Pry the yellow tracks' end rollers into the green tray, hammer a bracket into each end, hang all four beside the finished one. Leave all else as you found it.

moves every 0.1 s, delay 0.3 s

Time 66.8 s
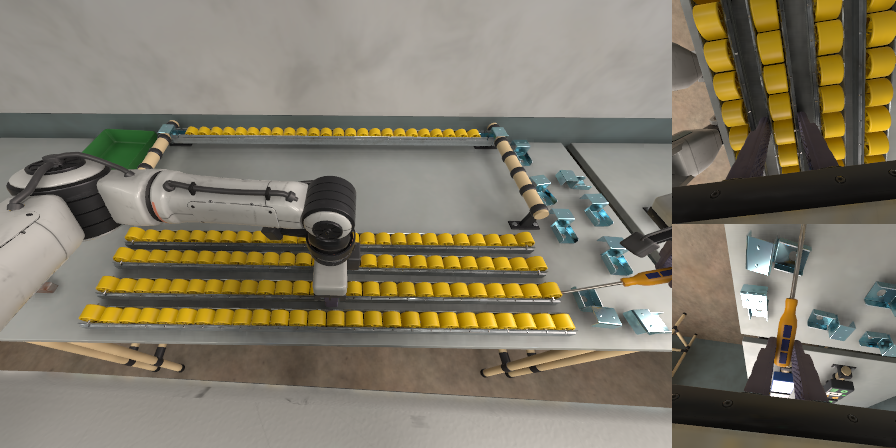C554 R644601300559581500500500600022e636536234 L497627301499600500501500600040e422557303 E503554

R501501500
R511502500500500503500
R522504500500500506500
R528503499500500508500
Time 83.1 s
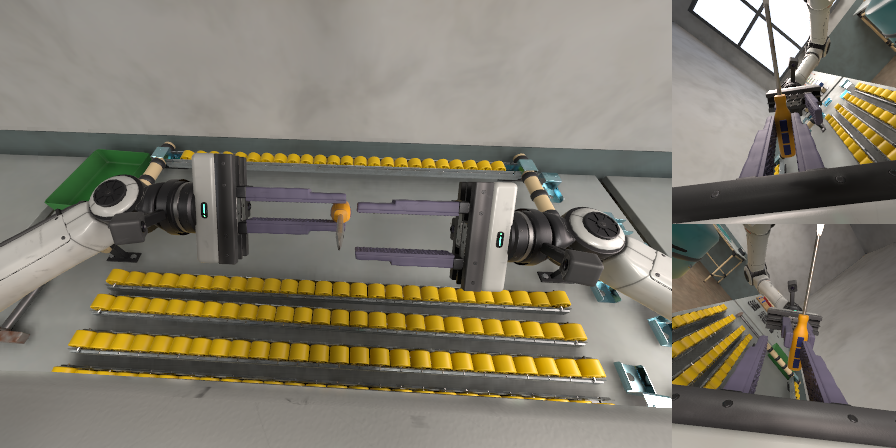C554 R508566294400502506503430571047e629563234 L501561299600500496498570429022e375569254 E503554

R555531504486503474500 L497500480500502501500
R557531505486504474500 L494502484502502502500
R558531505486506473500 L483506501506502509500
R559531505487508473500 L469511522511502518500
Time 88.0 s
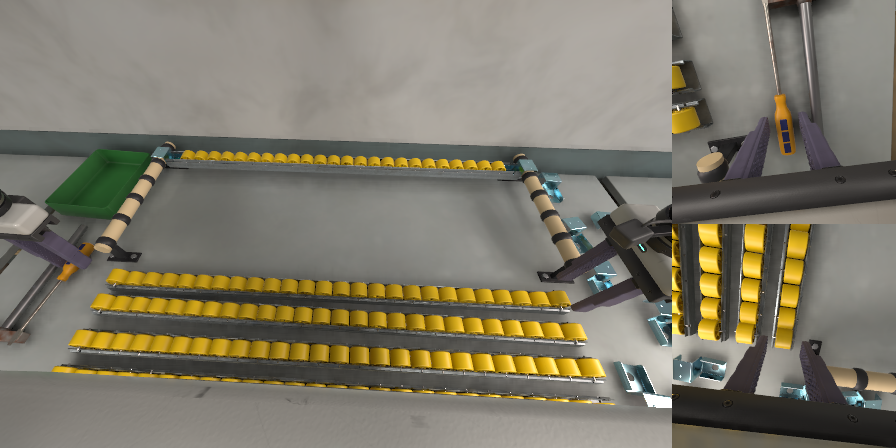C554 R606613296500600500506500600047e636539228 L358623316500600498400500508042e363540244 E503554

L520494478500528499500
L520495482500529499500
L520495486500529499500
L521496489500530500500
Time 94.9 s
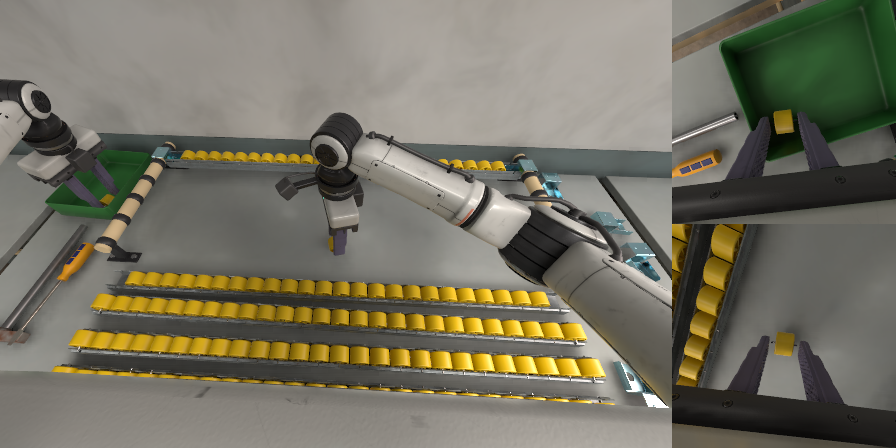C554 R499623329500600500479500598042e565568294 L357622358484599505530500596040e385555282 E503554

R521475503500501500500e518488504 L517463497500499499500
R540486504500502500500 L536465492500497499500
R554496505500503500500 L549473489500495498500
R557499503499503500500e546499487 L555481488500494498500
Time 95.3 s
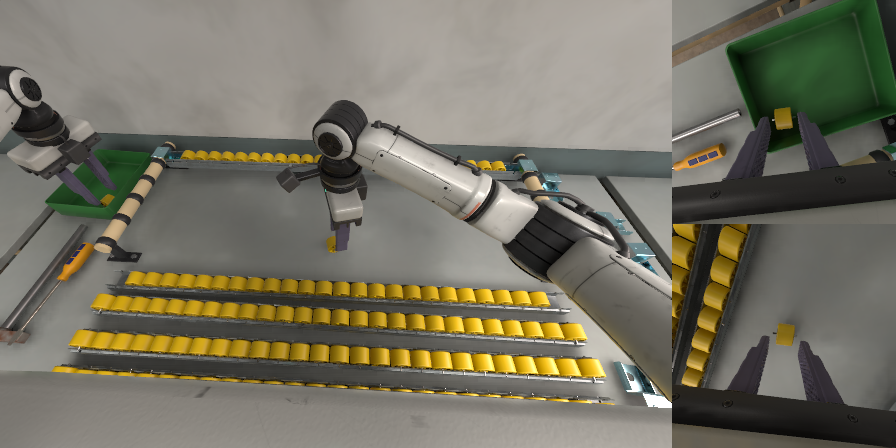C554 R503616329500600500479500598042e568565295 L360613358485599505529500596040e383553281 E503554

R556499501499503500500e549489487 L558490487500494498500
R556499497500503500500e548487484 L560498487499494497500
R556498493500504499500e545492478 L561503487499493496500e506506504
R555498490499504500500e542495474 L561506487500493497500e503498505
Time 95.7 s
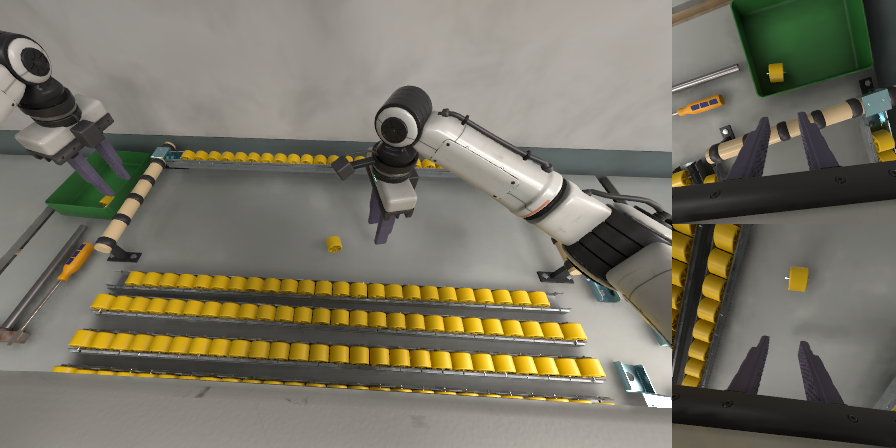C554 R527615331499600500484500599042e588563290 L383604353486599505521498598040e381556278 E503554

R555498487499503500500 L561507487500494497500e504495507
R554498483500503499500 L561508487499494497500e509498511
R553498480500503499500 L562507487499494497500e513499514
R551498477499504500500 L561507487499494497500e515499516
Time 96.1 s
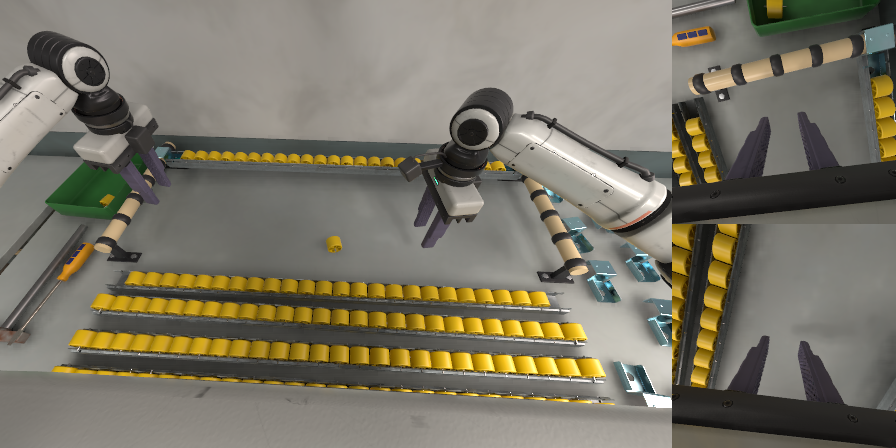C554 R551614327499600500489500599042e608560279 L409606347489599504512498599040e383556280 E503554

R549498473499504500500 L560507487500494497500e518500517
R547498469500503500500 L560508487500494497500e521500518
R545498466500504500500 L560507487500494497500e525500519
R543498463499504500500 L560507488499494497500e530505519
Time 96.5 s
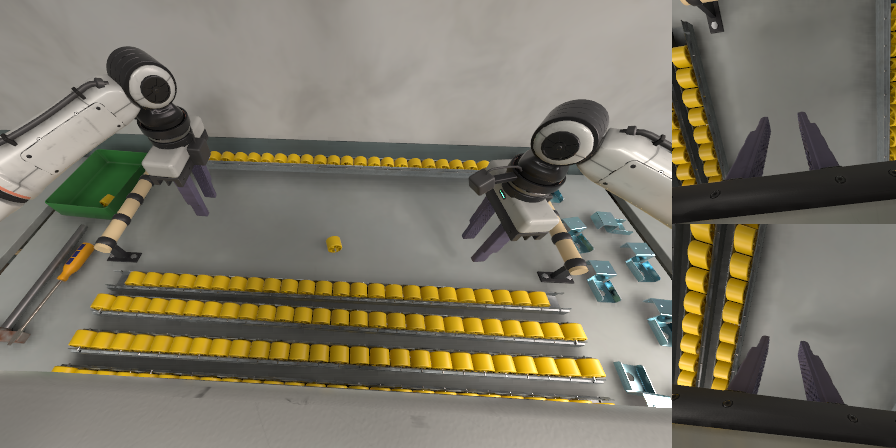C554 R574613317500600500494500600042e624555261 L435609342492600502502498600040e390556286 E503554

R540498461499504499500 L560507487499494497500e532503519
R537499457499504499500 L559507487500494497500e533501518
R533501454500504500500 L559507487500493497500e537504516
R529503452500504500500 L559507487499493498500
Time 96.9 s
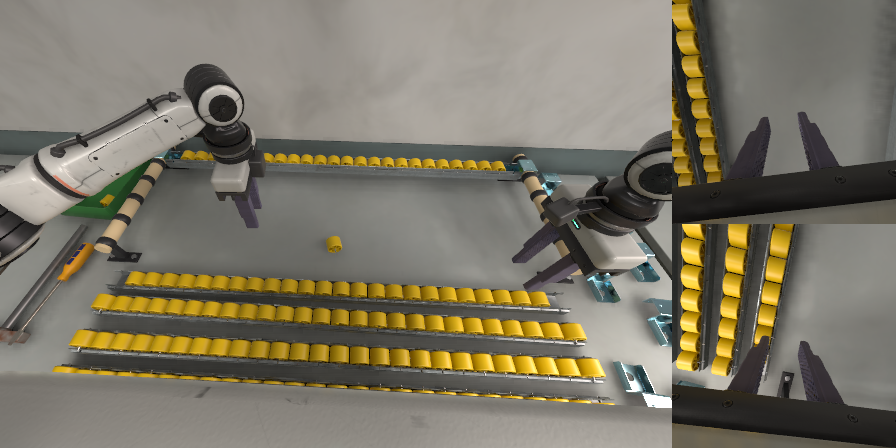C554 R592612301500600500500500600042e635542239 L461612336495600501493499600040e403557295 E503554

R521503462499503500500 L560507487499494498500
R510502482499502500500 L560507487500494497500
R503501496 L546506491500495498500
L521503496500498499500
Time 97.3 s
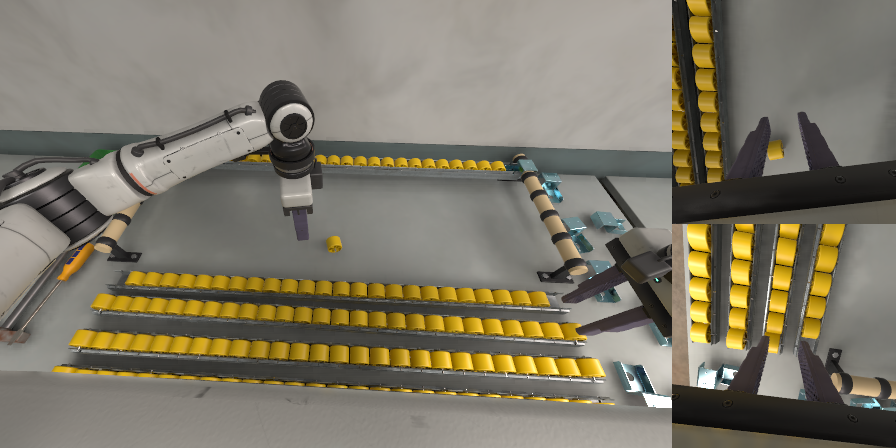C554 R604613282500600500505500600042e636523218 L487615331498600500484500599040e421560301 E503554

L504500500
hold
hold
hold
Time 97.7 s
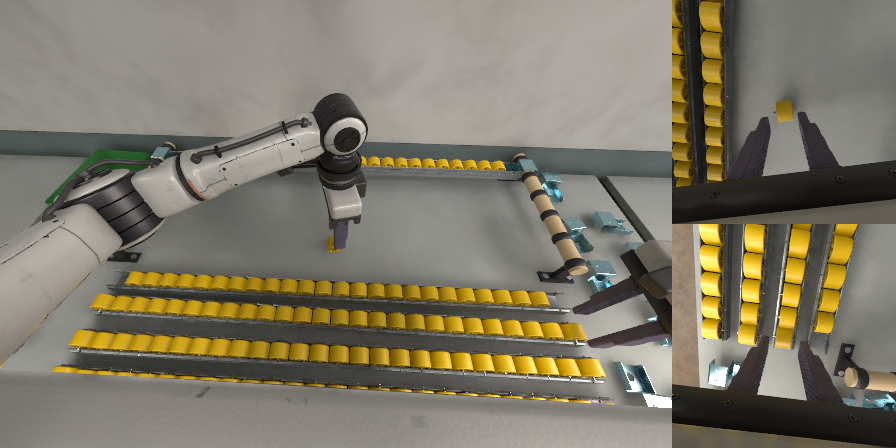C554 R605614281500600500506500600042e636522217 L499616328499600500479500598040e430561302 E503554

R499507500 L496507500
R498515499 L494515501500500499500
R499517499 L496517501
R500514500 L498514500
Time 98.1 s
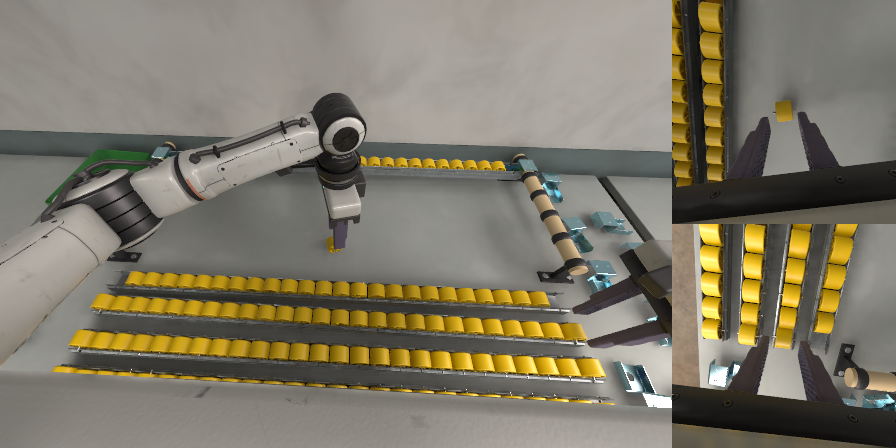C554 R605615281500600500506500600042e636522217 L499617328500600500479500598040e430562302 E503554

R500508500 L500508500
R500503500 L500503500
hold
hold
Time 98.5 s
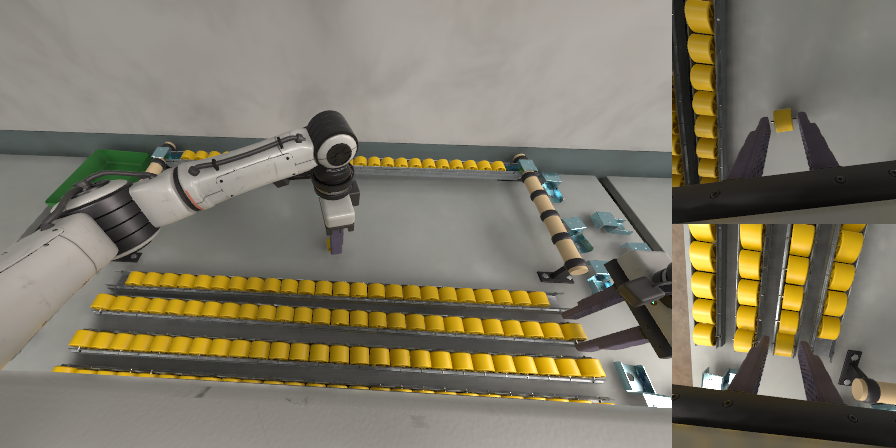C554 R605621281500600499506501600042e636524219 L498623329500600500479500598040e428564301 E503554

R500499500500500500460 L500500500500500500460
R500499500500500500460
R500500500500500500460
hold
R500500500500500500474
hold
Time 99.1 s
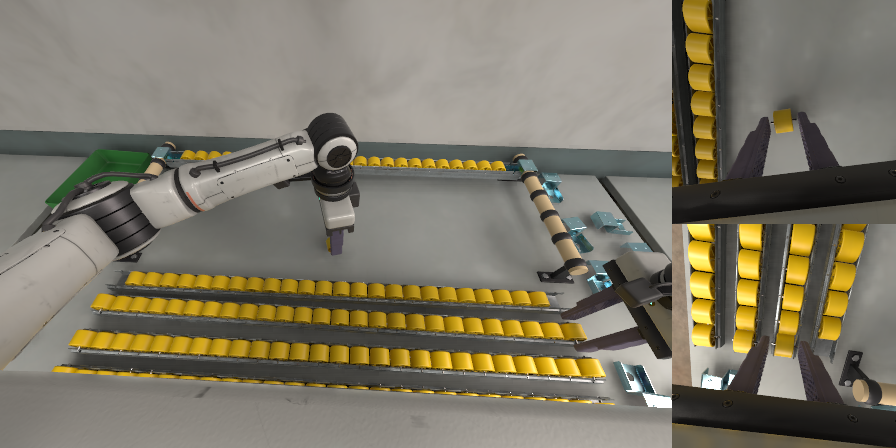C554 R605620281500600500506500600037e636524219 L498623329500600500479500598025e428564301 E503554

R500498500 L500498500
R499487501 L499487500
R495474502 L495476501
R479471509500499500500 L477477505500501502500
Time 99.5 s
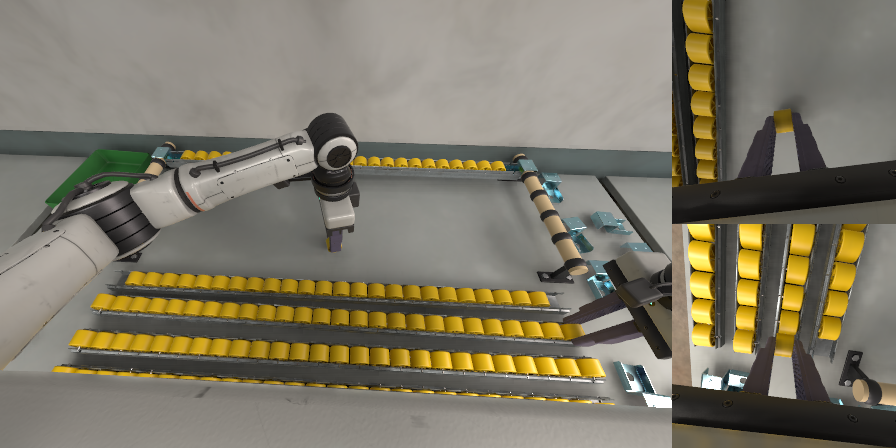C554 R605620281500600500506500600024e636524219 L498623329500600500479500598024e428564301 E503554

R462475517500497500500 L457484509500503504500
R452484522499496500500 L446489512500503504500e462483497
R449492524499496500500 L443491512500503505500e459476496
R448498524500496500500 L442491512499503505500e462479493
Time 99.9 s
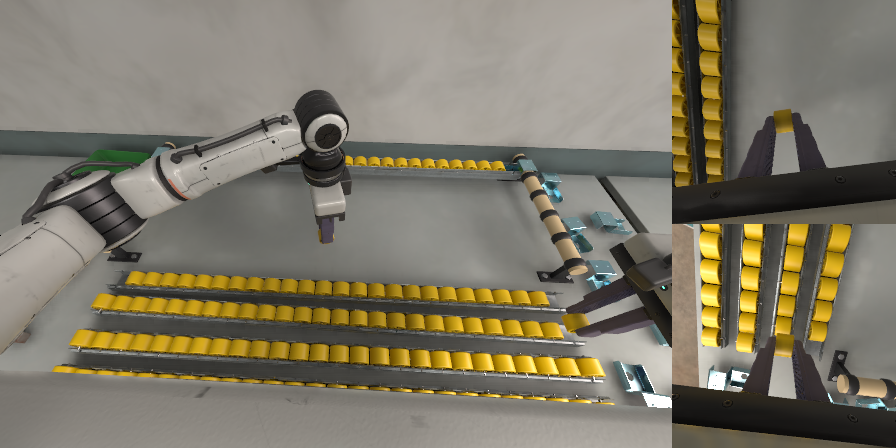C554 R596609285500600500504500600024e637528223 L488614331498600501481499598024e421560301 E503554

R447502525501496500500 L442491512499503505500
R446504525500496500500 L443490512500502505500
R446504524500496500500 L443490512500502506500
R446504524501496501500e462520552 L443490512500503506500
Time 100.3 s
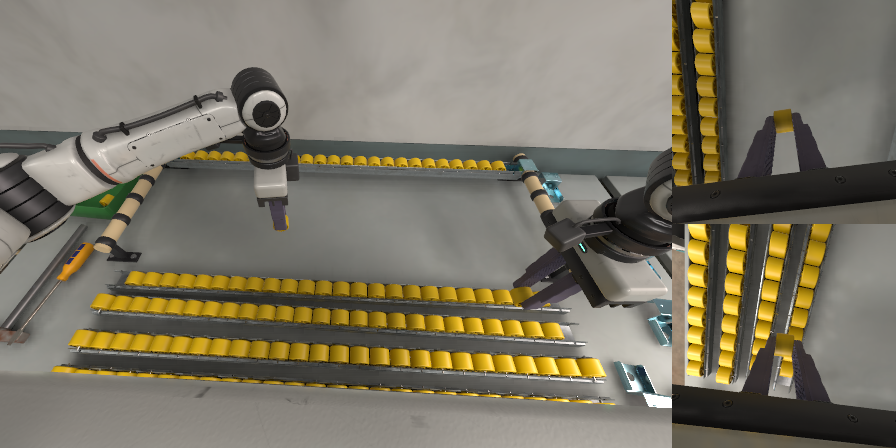C554 R574607295500600499498501600024e631550248 L463610336491600500486498599024e404552298 E503554

R445504524501496501500e462507549 L442491512500503505500
R446504525501496501500e459505545 L442491512500503505500
R446504525501496501500e458500541 L443490512500503505500
R446504524500496501500e457495537 L443490512500502506500
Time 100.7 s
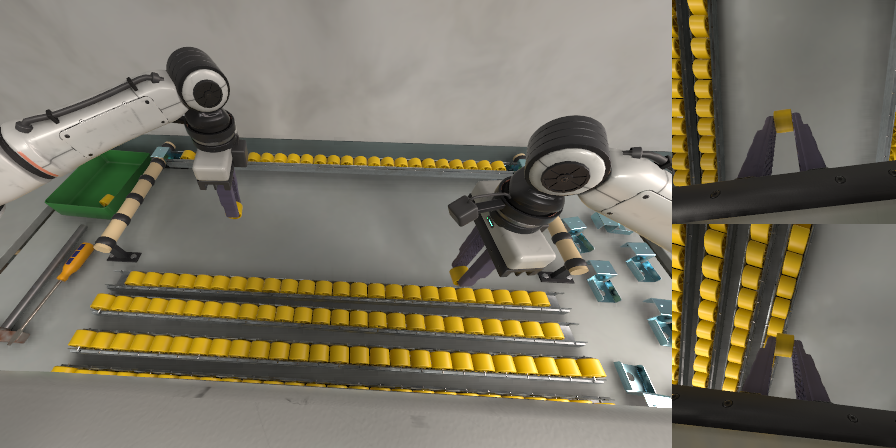C554 R550609305500600499492501600024e614559272 L438606341484599501490497599024e392547291 E503554

R446504524501496501500e454496532 L442491512500502506500
R446505524501496501500e451500527 L442492513500503505500
R447505525501495501500e450500523 L443494512500503505500
R447505525501495501500e448498519 L443496512500503506500
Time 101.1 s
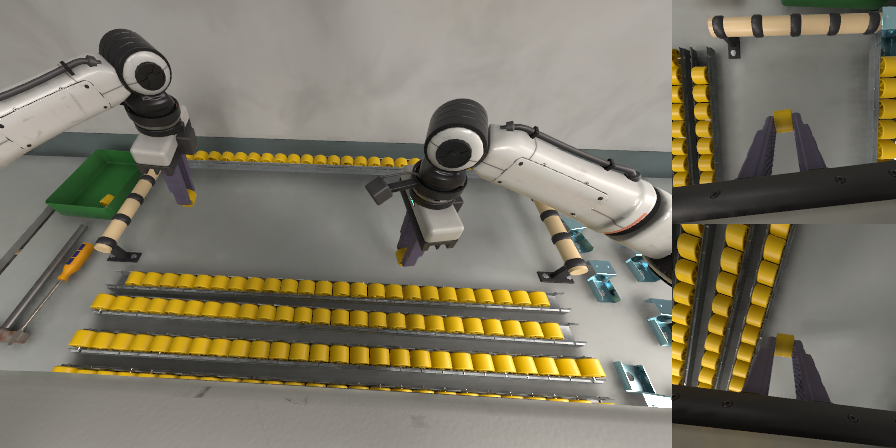C554 R527611316501600499487501599024e595559289 L413602346476597501494497600024e384543285 E503554

R450507523501496501500e450497514 L442498513500503506500
R464514516e465501506 L442498513499503505500
R481523509501499501500 L442500512500503505500
R494525503 L445506512500502505500
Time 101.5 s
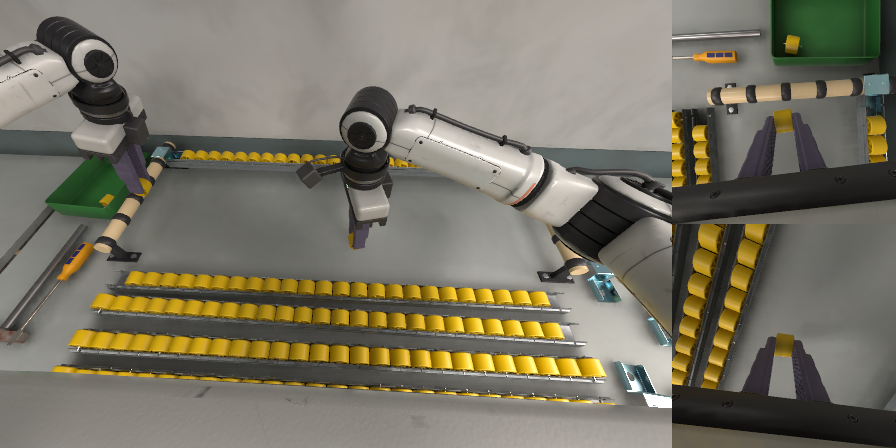C554 R504613326501600499480501598024e572558297 L388600351469595501499498600024e380540281 E503554

R499521500 L448514511500502506500
R500512501 L451523511500503506500
L455530511500503505500
L466534508
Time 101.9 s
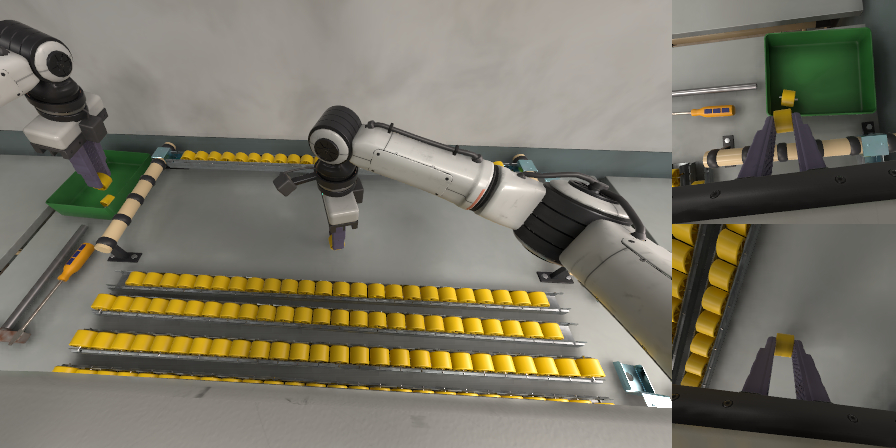C554 R499623329500600500479500598024e567561297 L363603356463593501502500600024e380540281 E503554

L480534506501501502500
L492530504501501502500
L499525501
L501515500
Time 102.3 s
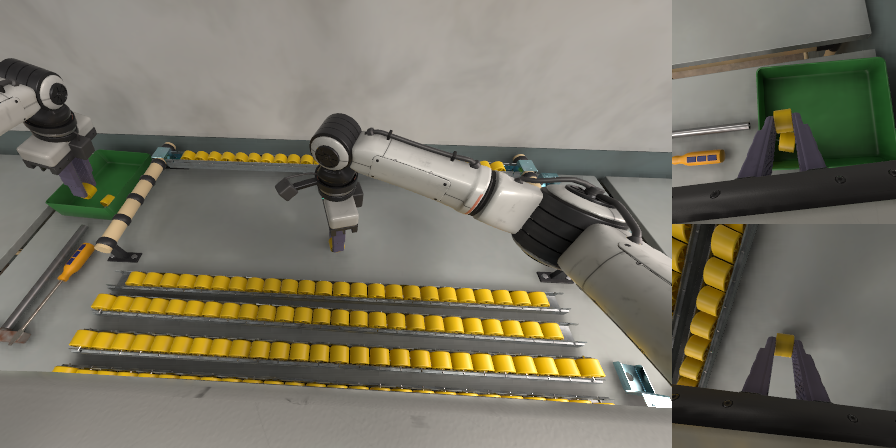C554 R499624329500600500479500598024e567562296 L348616359459591502504500600024e384545284 E503554

L501506501
hold
hold
L500501500500500500500
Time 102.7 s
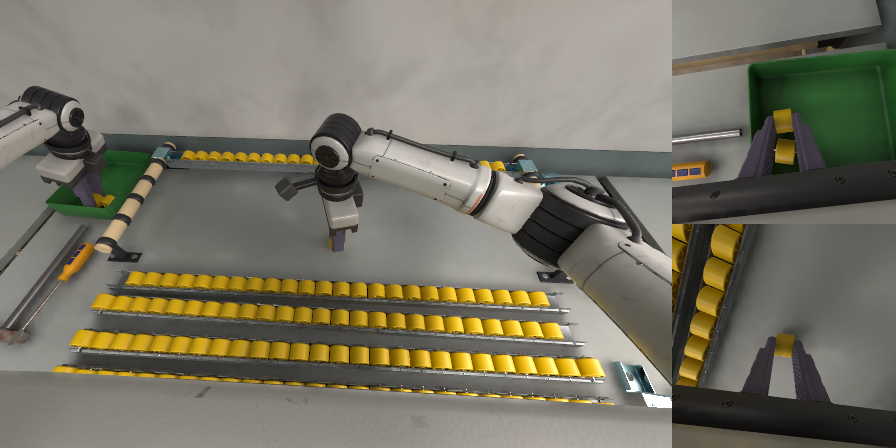C554 R499624329500600500479500598024e567562297 L347623360458591502505500600024e385548285 E503554

hold
hold
hold
L500500500
hold
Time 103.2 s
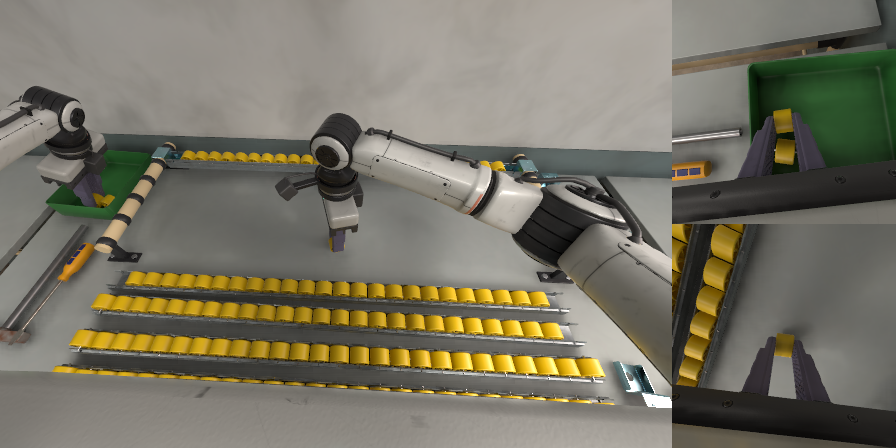C554 R499624329500600500479500598024e567562297 L347623360458591502505500600024e385548285 E503554

hold
hold
R500501500500500500518 L500500500500500500516
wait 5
R500499500
R503490500 L501490500
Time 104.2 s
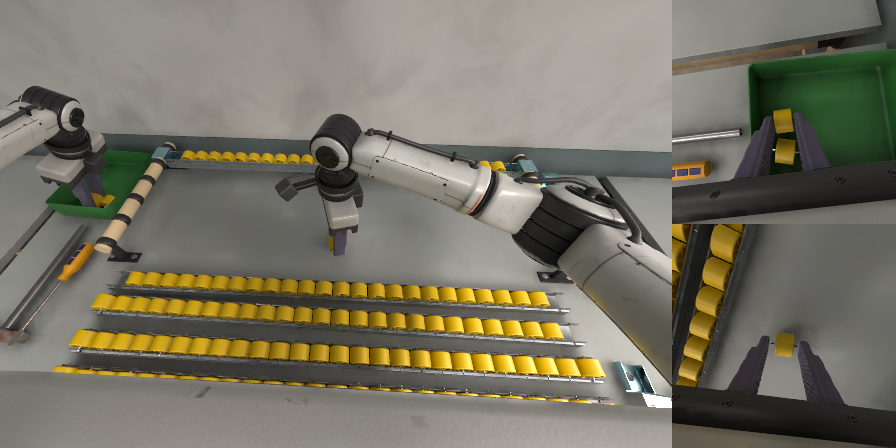C554 R499624329500600500479500598042e567562296 L347623360458590502505500600040e385548285 E503554

R507476501 L504473500500500499500
R522476503500501501500 L517464498501499498500
R541488505500502501500 L535465494501498497500
R554497505500503501500 L548471490500498496500
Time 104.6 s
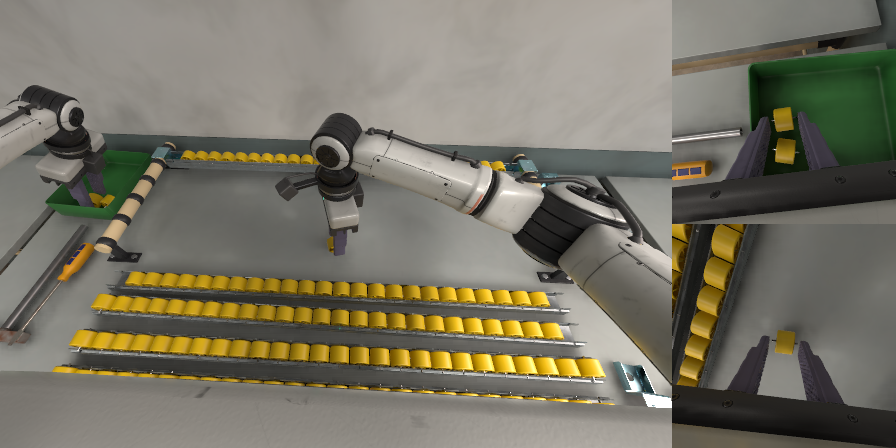C554 R500621329500600500479500598042e568560297 L348620359458591502505500600040e384546284 E503554

R557499503e548498485 L553477489500498495500
R556499499499502500500e547495482 L556486488500497495500
R556498497499503500500 L558495488500497495500
R556499493499503501500 L560502488500497495500
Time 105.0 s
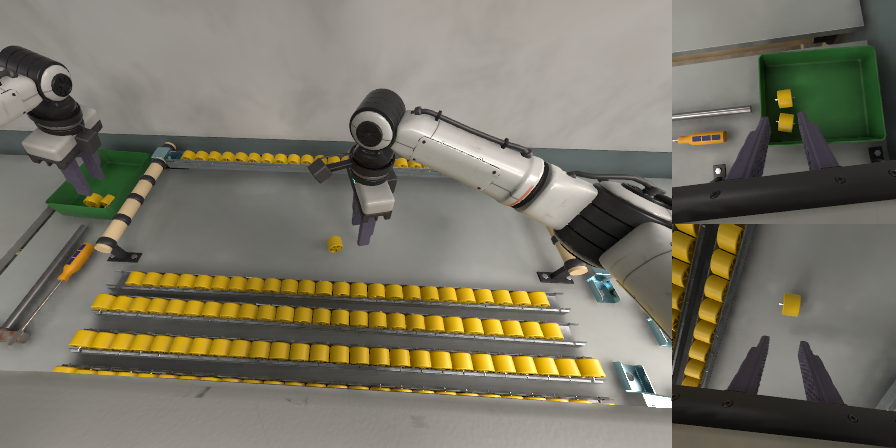C554 R518616331498600501482499598042e586559292 L363606357462592503503498600040e379542280 E503554

R555499489500503501500 L561505487500497494500e507504508
R554498486500503500500 L560507487500497494500e508505508
R553498483499503500500 L559507488500497494500e511508510
R552499478499503501500 L560508488500497494500e513508512
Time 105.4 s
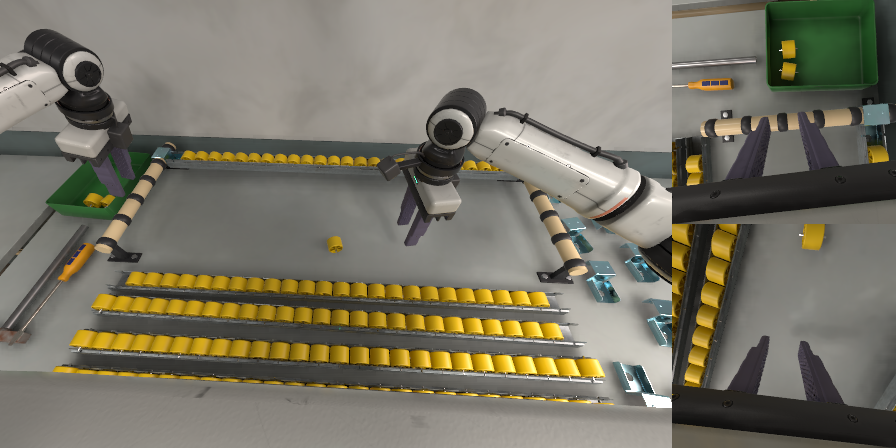C554 R543615329497600500486499599042e606558281 L388604352468595502499497600040e381543281 E503554

R550499475500503501500 L560508488500497495500
R548498471500503500500 L559507487500497495500
R546497468499503501500 L559507487500497494500
R543498464499503501500 L559507488500497494500
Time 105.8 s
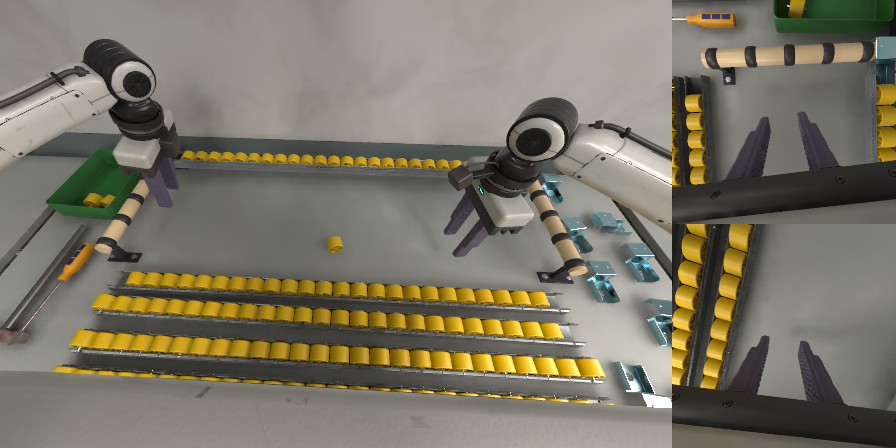C554 R566614320496600501491499600042e623553264 L414606346476597502494496600040e386546286 E503554

R540498461499503501500 L559507488500498495500
R537498458499503501500 L559508488499498495500
R534498455499504501500 L558507488500497494500
R529498452499504501500 L558507488500497494500e529508513
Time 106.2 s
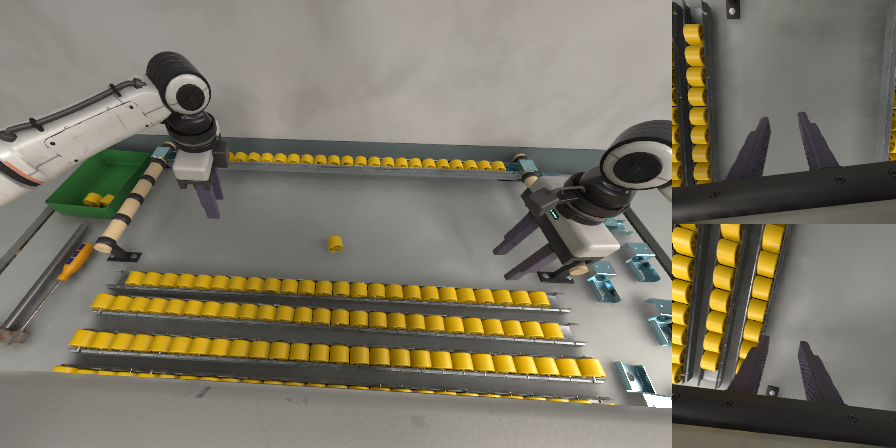C554 R585613306494600501495499600042e634543241 L440609341483599501489497599040e396551293 E503554

R525499449499504501500 L559507487500497495500
R521501447500503501500e489456447 L559507488500497495500
R516503446499503501500 L558507488500497495500
R510502460499503501500 L558507488500498494500
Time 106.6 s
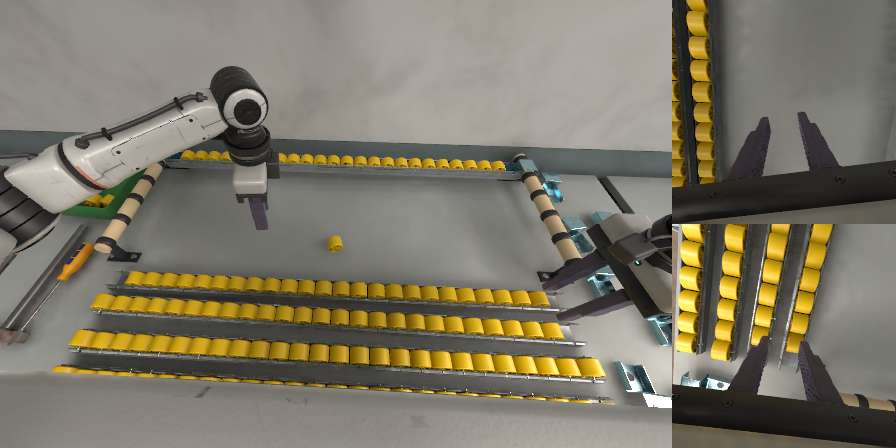C554 R599612286493600501500500600042e636524217 L466613336490600501485498599040e410556299 E503554

R504502482 L559507488500498494500
R501501497 L543505492500498496500
L520502497
hold
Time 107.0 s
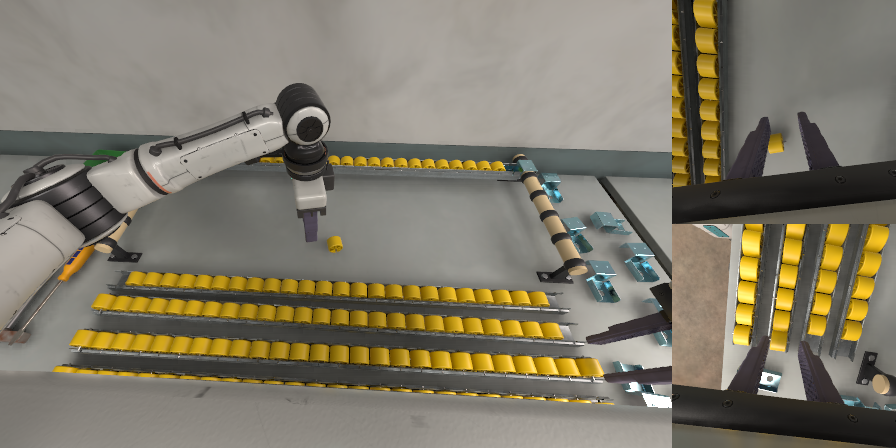C554 R605613267491600501505500600042e631512203 L491616330498600500481499598040e426560302 E503554

L499500500
hold
hold
R500508500 L497507500
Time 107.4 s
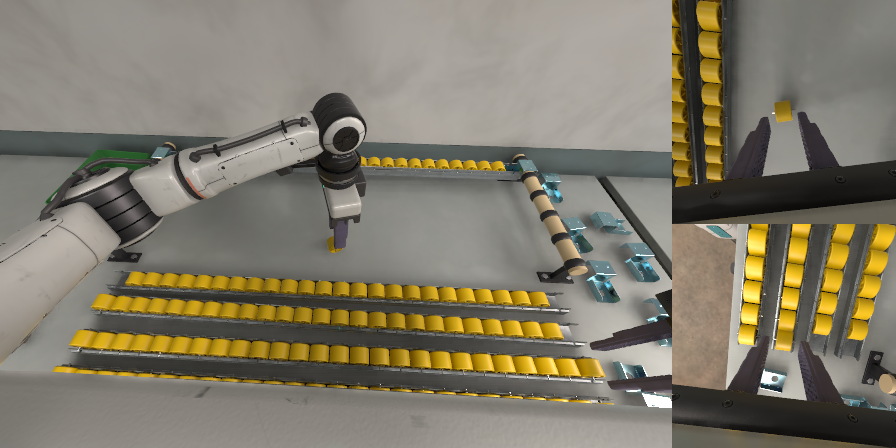C554 R605613267491600500505500600042e631512203 L500617329500600500479500598040e430561302 E503554

R500515500 L495515499
R500517500 L496517499
R500514500 L499514500
R500508499 L500508500
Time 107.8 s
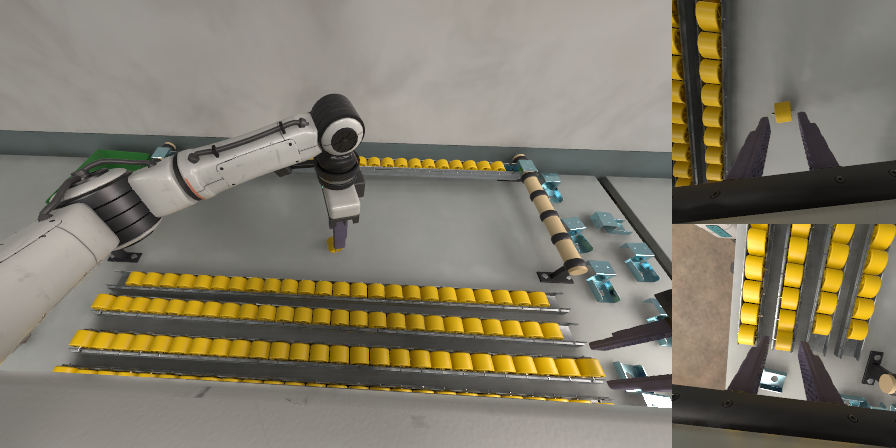C554 R605616267491600500505500600042e632513204 L499619329500600500480500598040e429562302 E503554

L500503500
R500500500
hold
R500500500500500500460 L500500500500500500460
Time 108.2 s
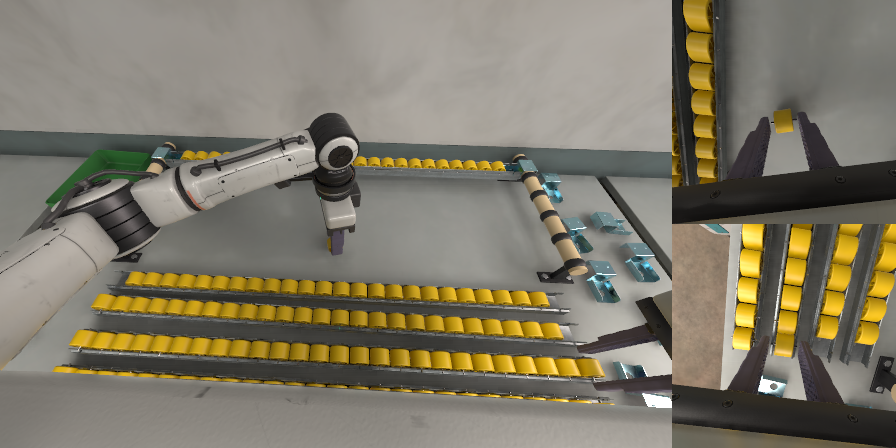C554 R605621266491600500505500600042e632514206 L498624328500600500480500598040e428564301 E503554

R500500500500500500460
R500500500500500500460
hold
R500500500500500500461
hold
R500497500 L500498500
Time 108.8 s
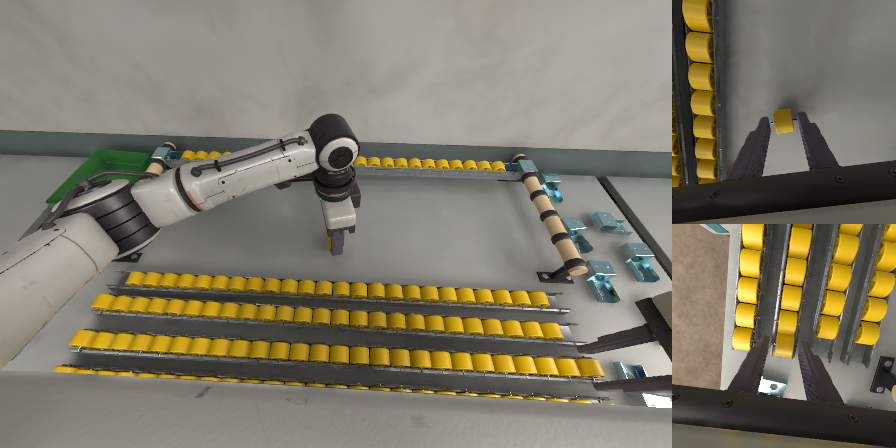C554 R605621267491600500505500600028e632514206 L498624329500600500480500598030e428564301 E503554

R500486500 L499486501
R499475504 L494475502500501500500
R495474521500498500500 L475477508501503502500
R490479539500497499500 L455486514501505504500
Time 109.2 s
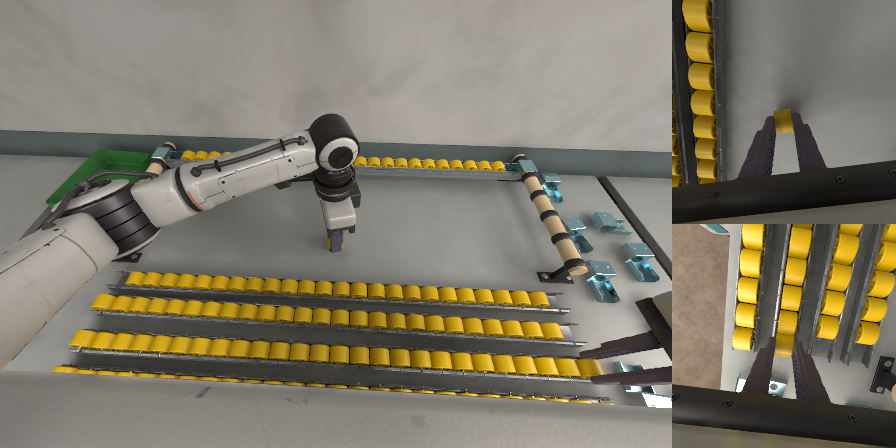C554 R605619266491600500505500600024e632513205 L498623328500600500480500598024e428563301 E503554

R485488550500497499500 L445491518501506505500
R480494552500497499500 L442491519501506505500
R475499551501496499500 L442491518501506506500e465484493
R471502549501496498500 L442491519501506506500
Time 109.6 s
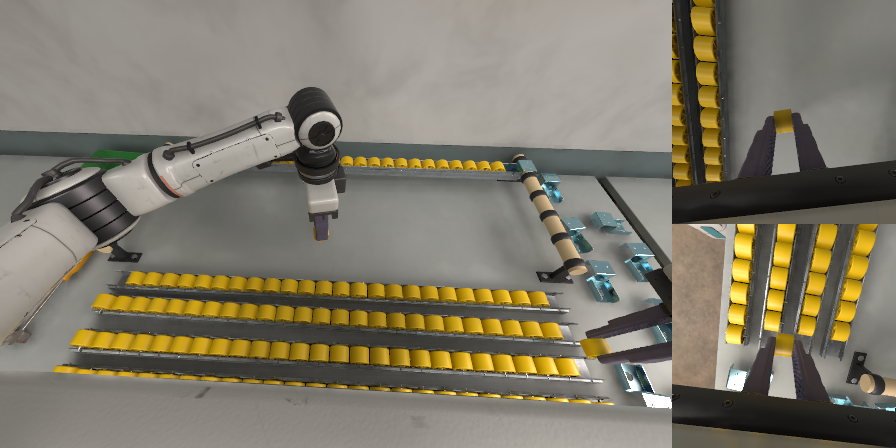C554 R602609278492600500502500600024e635522215 L485614333497600502485498599024e417558301 E503554

R467504546501497498500e490542558 L442491519501506506500
R463503544501497498500e483533559 L442491519500506505500
R458503540501497499500 L442491518500506505500
R455503536501497499500 L441491518501506506500
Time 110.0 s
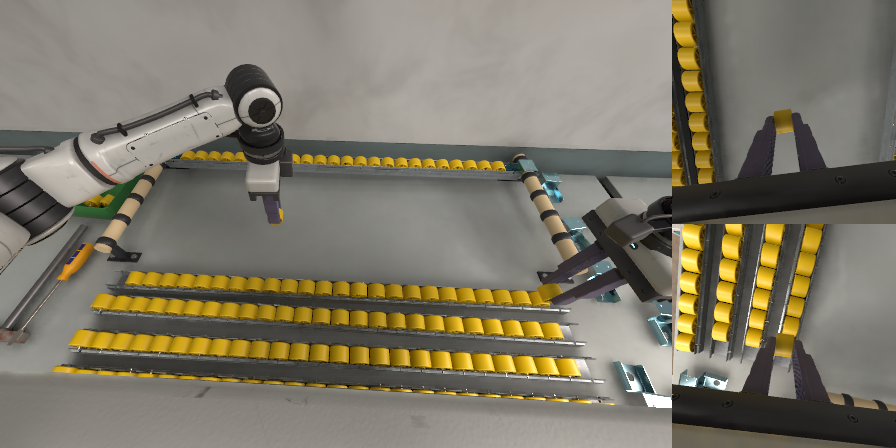C554 R590609300494600499496500600024e634542240 L459610341489599504494495600024e402552297 E503554

R453503532501496499500 L442491519501506506500
R451503529501496499500 L442491519501506506500
R449502526501497499500 L442491519501506506500
R447502522500497499500 L442491518501506506500
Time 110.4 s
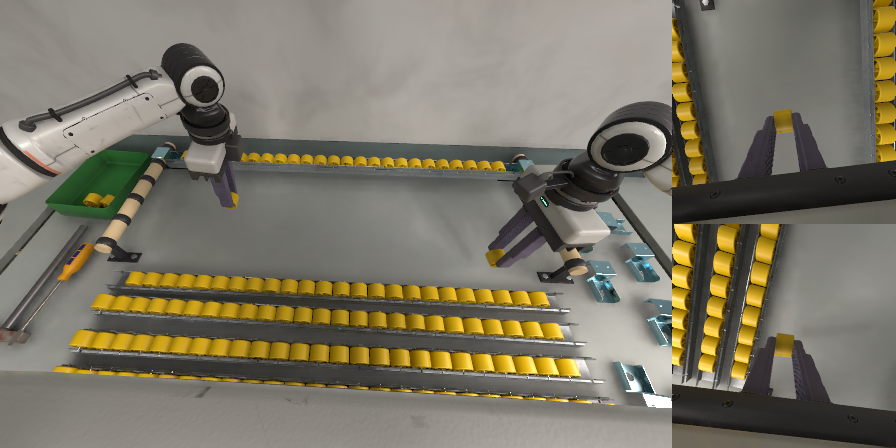C554 R572610316496600499492500600024e623553264 L434606349482598506504495600024e392547291 E503554

R445502518501497500500e460505536 L442491518500506506500
R444503514501497500500 L442491519500506506500
R444502510501497500500 L442491519500506506500
R444502506500497499500 L442493518501506506500
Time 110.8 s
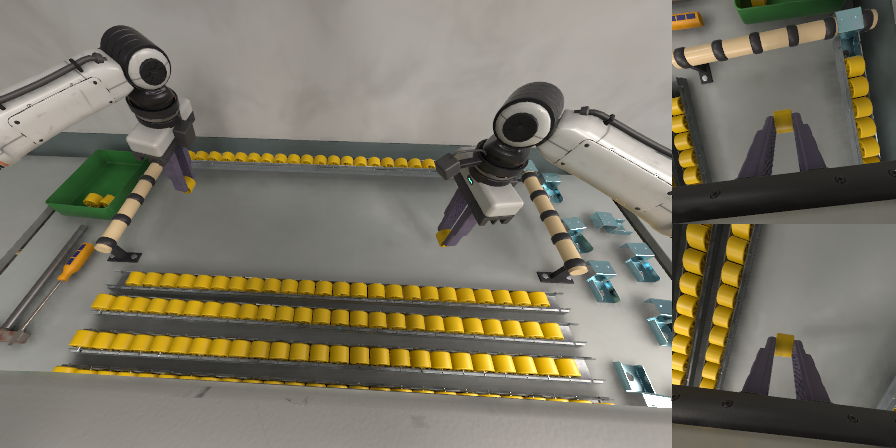C554 R550611327498600499487501599024e606557282 L408602357475596508514495599024e386543287 E503554

R443502502 L444500518501506506500
R443502499501498500500 L447510517500505506500e502498503
R444503497501497500500 L452523517500505506500e506503506
R447504495500497500500 L457533515501505505500
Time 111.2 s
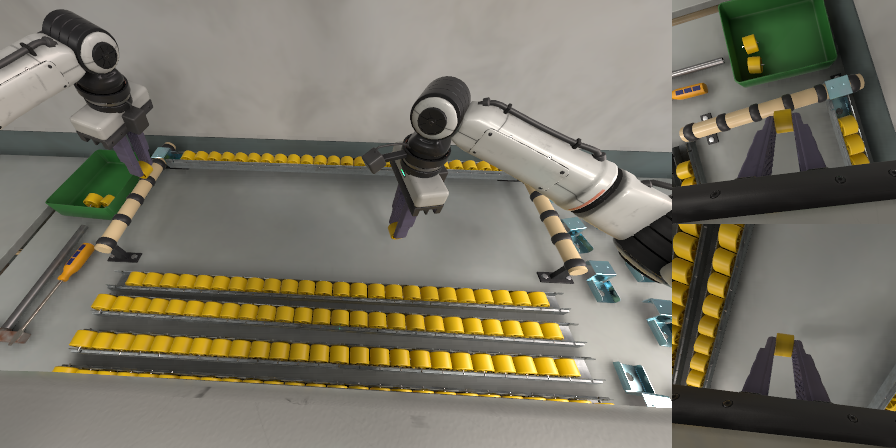C554 R525612331499600499483501599024e585559293 L383599365468594511522497597024e384541286 E503554

R463512495 L467537511501504504500
R482521497501499500500e487505500 L480536508500502503500
R495524499 L492532505500501502500
R499519500 L500527502
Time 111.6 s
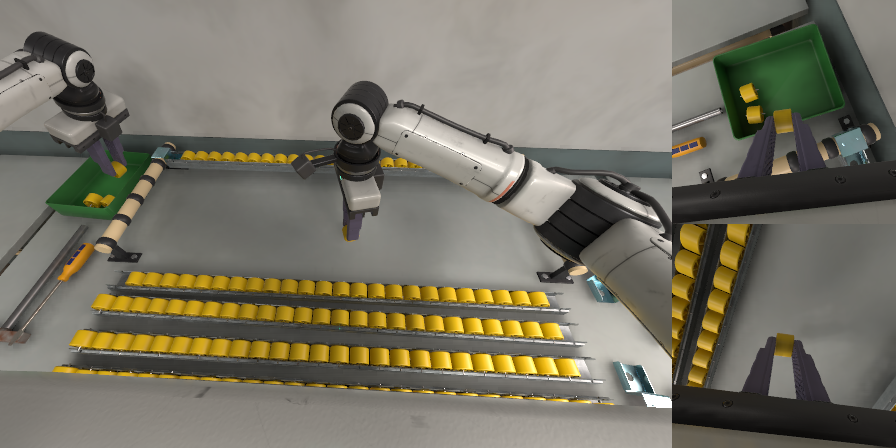C554 R502614329500600499479501598024e567560297 L362610371462592512529500596024e388544288 E503554

R500511500 L501517500
hold
hold
hold
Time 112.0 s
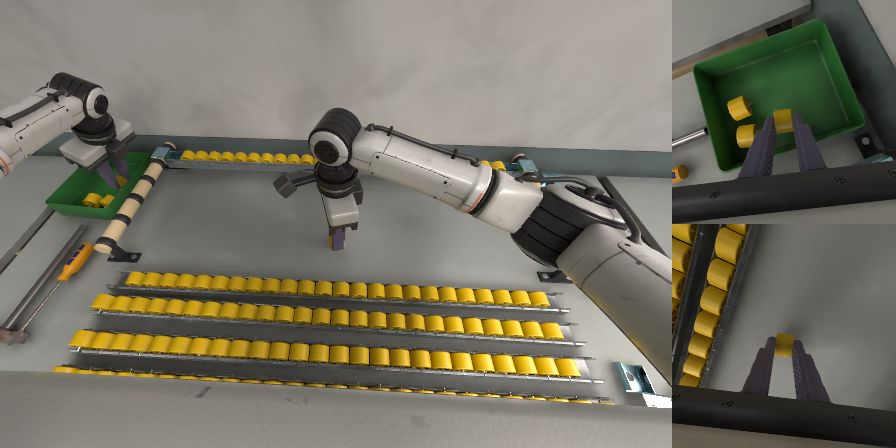C554 R499623328500600500479500598024e566562296 L359623373460591512530500595024e391548290 E503554

L500500500500500500500
hold
hold
hold
